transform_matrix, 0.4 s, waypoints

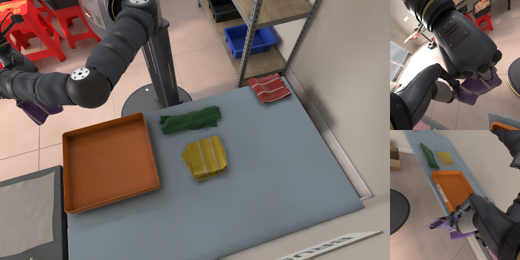R 415 4 208, 0 0 -100, -1 100 0, 0, tips 13 34 125, 23 47 125, 4 47 126, -10 43 56, -22 42 51. L 510 7 209, 0 0 -100, -2 100 0, 0, tips 15 -34 125, 25 -48 125, 8 -49 126, -10 -43 56, -22 -42 51. Base. Camera 436 789 847, -32 -32 -89, -66 75 -3
right matrix: -1.000 -0.015 -0.001 0.415 -0.015 1.000 -0.002 0.004 0.002 -0.002 -1.000 0.208; gripper: 0.000; thumb: 0.013 0.034 0.125; index: 0.023 0.047 0.125; middle: 0.004 0.047 0.126; ring: -0.010 0.043 0.056; little: -0.022 0.042 0.051
left matrix: -1.000 -0.016 -0.004 0.510 -0.016 1.000 0.001 0.007 0.004 0.001 -1.000 0.209; gripper: 0.000; thumb: 0.015 -0.034 0.125; index: 0.025 -0.048 0.125; middle: 0.008 -0.049 0.126; ring: -0.010 -0.043 0.056; little: -0.022 -0.042 0.051
base: 0.000 0.000 0.000

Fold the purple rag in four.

right matrix: -1.000 -0.015 -0.001 0.415 -0.015 1.000 -0.002 0.004 0.001 -0.002 -1.000 0.208; thumb: 0.016 0.052 0.119; index: 0.022 0.042 0.122; middle: 0.005 0.040 0.122; ring: -0.011 0.043 0.056; little: -0.021 0.042 0.051
left matrix: -1.000 -0.015 -0.004 0.510 -0.015 1.000 0.002 0.007 0.004 0.002 -1.000 0.209; thumb: 0.016 -0.054 0.119; index: 0.021 -0.040 0.121; middle: 0.006 -0.040 0.121; ring: -0.011 -0.042 0.056; little: -0.021 -0.042 0.051
base: 0.000 0.000 0.260
